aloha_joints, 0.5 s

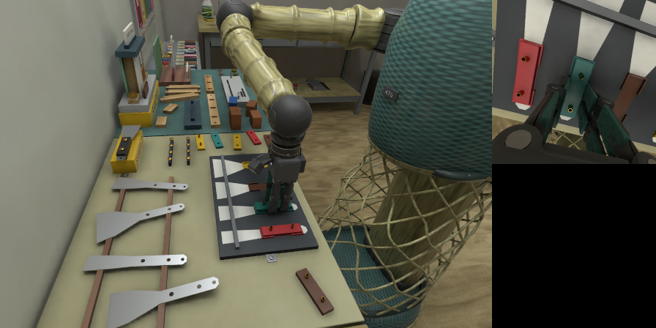R joints 93 14 78 111 88 79 -79, 564 155 41, 1 0 -100, -6 -100 0, 25. Torso joints 656. Base. Camera 778 635 523, -21 -78 -59, -97 23 4
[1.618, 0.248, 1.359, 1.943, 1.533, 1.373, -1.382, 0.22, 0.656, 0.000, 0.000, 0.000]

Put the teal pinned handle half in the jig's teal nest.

[1.612, 0.245, 1.352, 1.939, 1.526, 1.367, -1.382, 0.14, 0.656, 0.000, 0.000, 0.000]
